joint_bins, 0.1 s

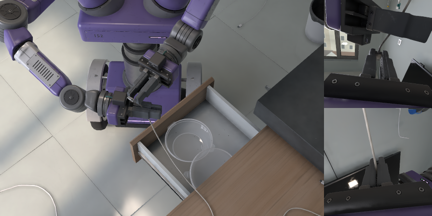R joints 26 69 58 85 32 33 -119, 561 119 415, 14 99 0, -99 14 -9, 6. L joints 24 21 29 127 -36 -42 -6, 553 69 482, 84 -54 -3, 54 84 1, 14. Torso joints 172. Camera 1111 191 1410, -49 -5 -87, -6 100 -3

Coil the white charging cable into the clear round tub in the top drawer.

128 128 128 128 128 128 128 0 130 128 129 127 124 130 131 76 128
